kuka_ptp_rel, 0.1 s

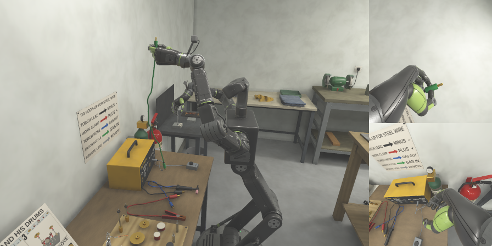R joints 124 80 -99 112 -68 65 -115, 432 -253 351, -7 73 -68, 95 -16 -27, 32, tips 15 23 124, 21 70 125, 4 70 126, -13 71 122, -27 72 109. L joints 145 49 -78 86 -114 60 -41, 456 234 840, 67 -68 28, -71 -70 1, 2, tips 17 -34 106, 19 -56 109, 7 -45 62, -10 -43 56, -22 -42 51. Torso joints 458. Base. Camera 151 1381 947, 13 -92 -38, -99 -14 1

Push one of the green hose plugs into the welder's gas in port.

L: GRIP(0.0)
